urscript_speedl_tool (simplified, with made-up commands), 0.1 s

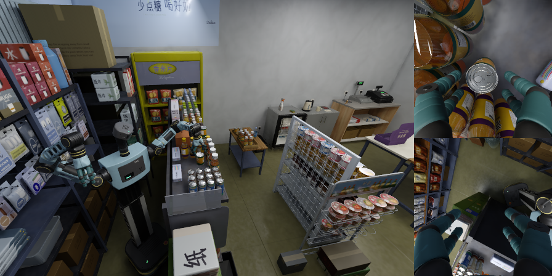R -612 635 664, 12 97 -19, -55 22 81, 74, tips 18 -45 131, 19 45 131, -19 45 131, -19 -45 131. L -63 809 1160, 11 99 1, -83 9 -54, 71, tips 18 43 131, 19 -44 131, -19 -43 131, -19 43 131. Base. Camera 926, 0 50 86, 100 0 0

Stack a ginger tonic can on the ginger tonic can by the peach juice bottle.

right: speedl(in_tool([0.000, 0.000, 0.000, 0.00, 0.00, 0.00]), a=5)
right: rq_move(86)
right: set_thumb([0.000, 0.000, 0.000])
right: set_index([0.000, 0.000, 0.000])
right: set_middle([0.000, 0.000, 0.000])
right: set_ring([0.000, 0.000, 0.000])
left: speedl(in_tool([-0.007, 0.005, 0.106, 0.02, -0.09, 0.01]), a=5)
left: rq_move(114)
left: set_thumb([0.000, -0.030, 0.000])
left: set_index([0.000, 0.021, 0.000])
left: set_middle([0.000, 0.027, 0.000])
left: set_ring([0.000, -0.026, 0.000])
set_base([0.000, 0.000, 0.00])
